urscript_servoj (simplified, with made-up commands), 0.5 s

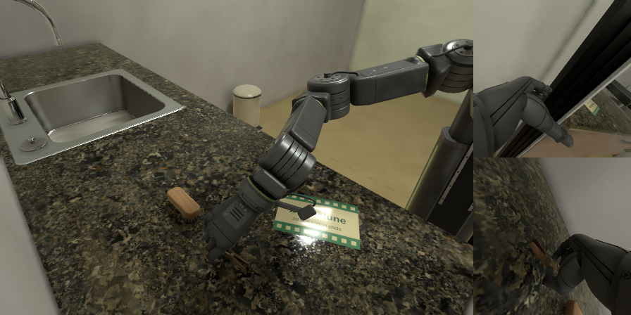R joints 67 63 -62 66 -136 61 -160, 601 -606 930, -6 -35 -94, 95 -32 5, 3, tips 14 27 90, 15 48 92, 6 36 56, -8 34 51, -18 33 46. L joints 32 49 -29 122 95 -47 55, 444 37 1040, -31 -90 -31, -95 30 11, 81, tips 13 10 103, 18 -89 104, 3 -89 105, -11 -90 102, -24 -88 86. Torso joints 685. Camera 873 -465 1361, -75 -30 -60, -38 93 0
right: servoj([1.1746, 1.1045, -1.0819, 1.1553, -2.3747, 1.0674, -2.7857])
right: rq_move(246)
right: set_thumb([0.014, 0.027, 0.090])
right: set_index([0.015, 0.048, 0.092])
right: set_middle([0.006, 0.036, 0.056])
right: set_ring([-0.008, 0.034, 0.051])
right: set_little([-0.018, 0.033, 0.046])
left: servoj([0.5543, 0.8538, -0.5145, 2.1222, 1.6494, -0.8227, 0.9637])
left: rq_move(0)
left: set_thumb([0.013, 0.010, 0.103])
left: set_index([0.018, -0.089, 0.104])
left: set_middle([0.003, -0.089, 0.105])
left: set_ring([-0.011, -0.090, 0.102])
left: set_little([-0.024, -0.088, 0.086])
set_torso([0.685])

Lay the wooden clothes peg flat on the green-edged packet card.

right: servoj([1.2274, 1.1082, -1.0713, 1.1613, -2.3596, 1.1224, -2.8251])
right: rq_move(254)
right: set_thumb([0.014, 0.029, 0.089])
right: set_index([0.015, 0.045, 0.091])
right: set_middle([0.006, 0.037, 0.056])
right: set_ring([-0.008, 0.035, 0.050])
right: set_little([-0.017, 0.034, 0.046])
